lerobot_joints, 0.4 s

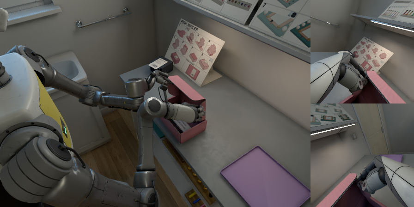R joints 23 14 -44 112 -36 -91 131, 642 -109 996, 79 30 -53, 37 -93 3, 0, tips 17 43 134, 23 58 135, 9 57 135, -11 54 129. L joints 26 18 -48 111 -32 -93 136, 649 108 997, 79 -30 -53, -37 -93 -3, 0, tips 17 -41 133, 24 -57 135, 3 -53 134, -11 -48 129. Torso joints 772. Base. Camera 212 -545 1637, 32 63 -71, 86 -51 -7
{"right_j1.pos": 22.7, "right_j2.pos": 14.0, "right_j3.pos": -43.8, "right_j4.pos": 111.7, "right_j5.pos": -35.7, "right_j6.pos": -91.1, "right_j7.pos": 131.3, "right_grip.pos": 0, "right_thumb_x.pos": 17.3, "right_thumb_y.pos": 42.8, "right_thumb_z.pos": 133.9, "right_index_x.pos": 22.9, "right_index_y.pos": 57.9, "right_index_z.pos": 134.8, "right_middle_x.pos": 9.2, "right_middle_y.pos": 57.4, "right_middle_z.pos": 135.2, "right_ring_x.pos": -11.4, "right_ring_y.pos": 54.1, "right_ring_z.pos": 129.1, "left_j1.pos": 26.1, "left_j2.pos": 17.9, "left_j3.pos": -47.7, "left_j4.pos": 111.4, "left_j5.pos": -32.3, "left_j6.pos": -93.3, "left_j7.pos": 136.5, "left_grip.pos": 0, "left_thumb_x.pos": 17.1, "left_thumb_y.pos": -41.2, "left_thumb_z.pos": 132.8, "left_index_x.pos": 24.0, "left_index_y.pos": -57.1, "left_index_z.pos": 135.2, "left_middle_x.pos": 2.5, "left_middle_y.pos": -52.8, "left_middle_z.pos": 133.9, "left_ring_x.pos": -10.9, "left_ring_y.pos": -48.5, "left_ring_z.pos": 129.0, "t1.pos": 772.4, "forward.pos": 0.0, "left.pos": 0.0, "turn_left.pos": 0.0}

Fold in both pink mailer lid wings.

{"right_j1.pos": 22.8, "right_j2.pos": 13.6, "right_j3.pos": -44.5, "right_j4.pos": 111.1, "right_j5.pos": -35.9, "right_j6.pos": -90.1, "right_j7.pos": 131.6, "right_grip.pos": 0, "right_thumb_x.pos": 22.3, "right_thumb_y.pos": 79.9, "right_thumb_z.pos": 113.9, "right_index_x.pos": 20.9, "right_index_y.pos": 37.9, "right_index_z.pos": 124.8, "right_middle_x.pos": 5.2, "right_middle_y.pos": 44.4, "right_middle_z.pos": 129.3, "right_ring_x.pos": -11.5, "right_ring_y.pos": 53.9, "right_ring_z.pos": 128.6, "left_j1.pos": 26.4, "left_j2.pos": 17.4, "left_j3.pos": -48.1, "left_j4.pos": 111.0, "left_j5.pos": -32.1, "left_j6.pos": -92.9, "left_j7.pos": 136.4, "left_grip.pos": 0, "left_thumb_x.pos": 21.1, "left_thumb_y.pos": -74.1, "left_thumb_z.pos": 115.8, "left_index_x.pos": 20.0, "left_index_y.pos": -34.9, "left_index_z.pos": 124.4, "left_middle_x.pos": 5.4, "left_middle_y.pos": -43.9, "left_middle_z.pos": 129.0, "left_ring_x.pos": -10.7, "left_ring_y.pos": -47.6, "left_ring_z.pos": 128.5, "t1.pos": 772.2, "forward.pos": 0.0, "left.pos": 0.1, "turn_left.pos": 0.0}
